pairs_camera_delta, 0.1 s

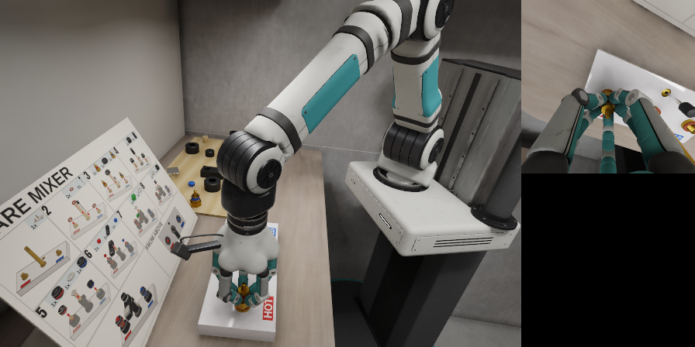R -30 204 528, -6 87 49, 57 -37 73, 17, tips 0 -16 146, 15 -6 147, 11 13 147, -10 14 147, -16 -5 147. Base. Camera 501, 7 -87 -48

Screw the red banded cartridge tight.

position x=-1 y=+0 z=+0 rotation rx=-0.5 ry=-1.6 rz=-0.6 grip=-1 thumb thumb_x=+0 thumb_y=-6 thumb_z=-1 index index_x=+3 index_y=+0 index_z=-3 middle middle_x=+1 middle_y=+3 middle_z=-3 ring ring_x=-2 ring_y=+2 ring_z=-3 little little_x=-3 little_y=-2 little_z=-3 | base forward=+0 left=+0 turn_left=+0.0
